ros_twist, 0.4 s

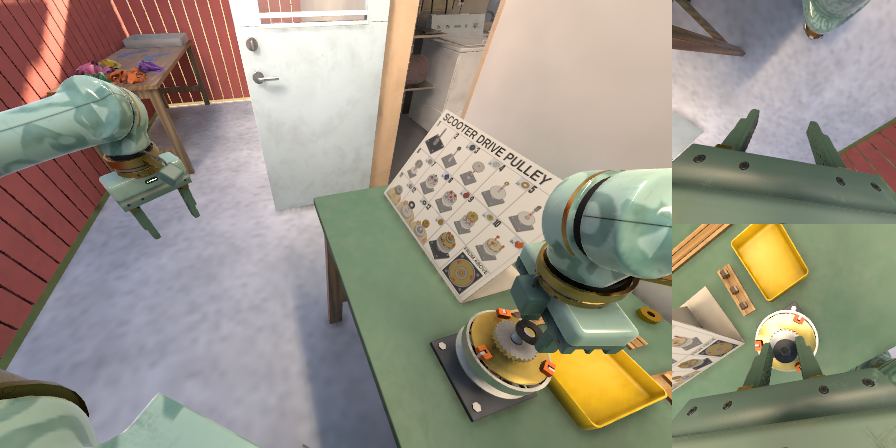R 378 -179 183, 8 -24 -97, -96 -27 -1, 32. L 371 450 182, 0 0 -100, -94 34 0, 67. Base. Camera 150 28 520, 67 25 -70, 35 -94 0

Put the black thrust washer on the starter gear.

right_twist: {linear: {x: 0.001, y: 0.002, z: -0.004}, angular: {x: 0.00, y: 0.00, z: 0.00}}
right_gripper: {position: 0.023}
left_twist: {linear: {x: 0.000, y: 0.000, z: 0.000}, angular: {x: 0.00, y: 0.00, z: 0.00}}
left_gripper: {position: 0.067}
cmd_vel: {linear: {x: 0.000, y: 0.000}, angular: {z: 0.000}}
